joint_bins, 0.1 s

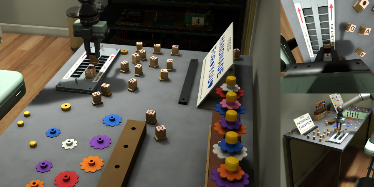R joints -33 13 -14 110 4 57 107, 458 159 90, 0 0 -100, 100 0 0, 23. Torso joints 538. Base. Camera 925 -948 668, -22 82 -53, 97 24 -3

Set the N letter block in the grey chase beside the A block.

128 128 128 128 128 128 128 0 128 128 128 128
